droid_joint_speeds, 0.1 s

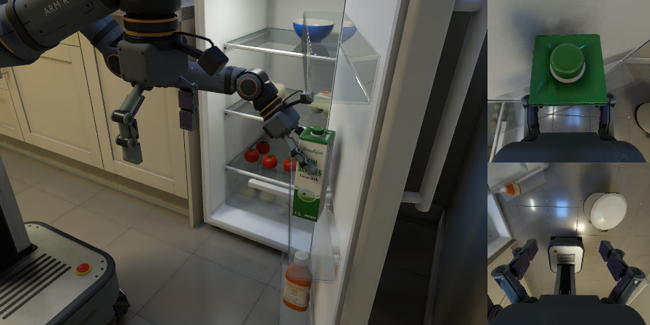R joints 60 -23 54 -13 -115 15, 618 -18 842, 0 0 -100, 0 -100 0, 106. L joints 31 18 57 21 -43 -10, 721 385 650, 71 5 -70, 5 -100 -2, 66. Torso joints 553. Camera 939 -383 1084, -41 77 -49, 88 48 2

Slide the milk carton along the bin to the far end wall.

[0.00, 0.00, 0.00, 0.00, 0.00, 0.00, 0.00, 0.22, -0.36, -0.24, -0.49, 0.07, 0.22, 0.46, 0.000]
